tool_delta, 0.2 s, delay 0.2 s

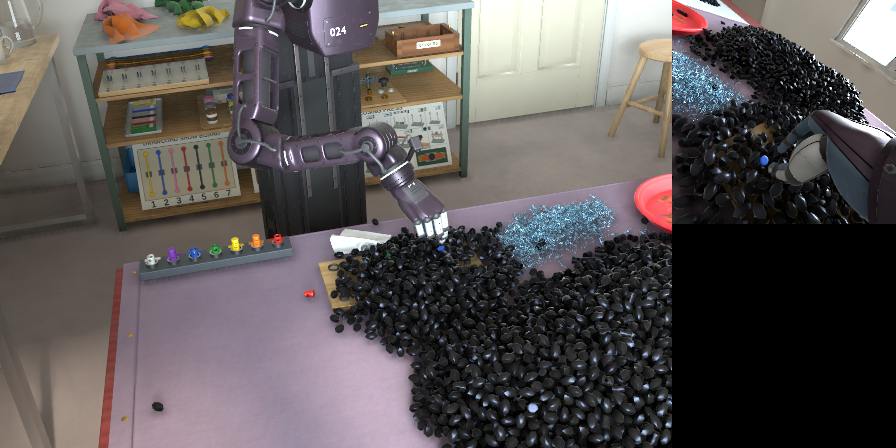R 136 670 1126, 19 97 13, 58 0 -82, 8, tips 13 25 105, 13 54 106, 5 37 62, -9 34 55, -18 33 50. Base. Camera 733, -3 49 87, 100 7 0

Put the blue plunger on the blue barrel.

R501502498501501497501t500500500i500500500m500500500l500500500 B500500500
